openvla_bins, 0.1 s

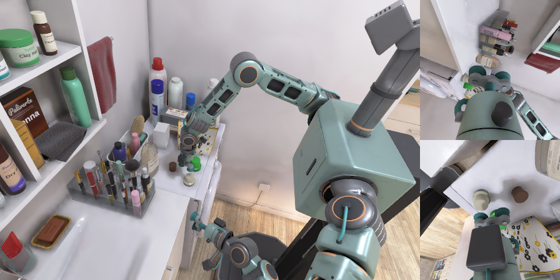R -108 122 1060, -12 74 66, -83 -44 34, 40. L -52 269 777, -78 -28 56, -8 -84 -54, 40. Camera 1736, 13 -74 -66

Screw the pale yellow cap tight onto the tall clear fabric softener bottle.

127 133 132 128 128 128 0 128 128 128 128 128 128 255
